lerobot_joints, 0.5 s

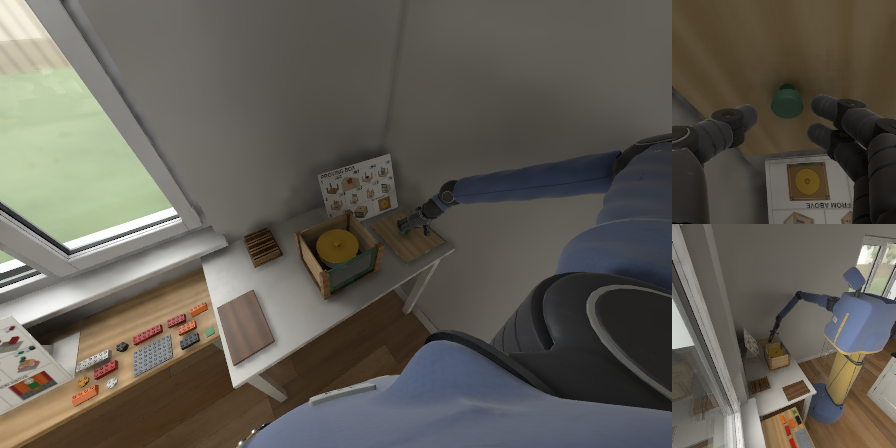R joints 82 76 -121 98 -29 -20 27, 686 -673 61, 41 -9 -91, 22 98 0, 48, tips 0 -36 177, 15 35 178, -15 35 178. Torso joints 919. Base. Head -23 47. Camera 128 -42 914, 62 -26 -74, -40 -92 0
{"j1.pos": 81.6, "j2.pos": 76.1, "j3.pos": -121.2, "j4.pos": 97.9, "j5.pos": -28.9, "j6.pos": -20.1, "j7.pos": 27.2, "grip.pos": 32, "thumb_x.pos": 0.0, "thumb_y.pos": -36.2, "thumb_z.pos": 176.9, "index_x.pos": 15.2, "index_y.pos": 34.7, "index_z.pos": 177.9, "middle_x.pos": -15.2, "middle_y.pos": 34.9, "middle_z.pos": 178.4, "t1.pos": 919.1, "forward.pos": 0.0, "left.pos": 0.0, "turn_left.pos": 0.0, "pan.pos": -23.3, "tilt.pos": 47.1}

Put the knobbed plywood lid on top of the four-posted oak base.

{"j1.pos": 79.4, "j2.pos": 75.3, "j3.pos": -121.3, "j4.pos": 96.5, "j5.pos": -25.8, "j6.pos": -19.8, "j7.pos": 26.7, "grip.pos": 32, "thumb_x.pos": 0.0, "thumb_y.pos": -35.7, "thumb_z.pos": 176.7, "index_x.pos": 15.2, "index_y.pos": 34.3, "index_z.pos": 177.8, "middle_x.pos": -15.2, "middle_y.pos": 34.4, "middle_z.pos": 178.4, "t1.pos": 919.1, "forward.pos": 0.0, "left.pos": 0.0, "turn_left.pos": 0.0, "pan.pos": -23.1, "tilt.pos": 47.0}
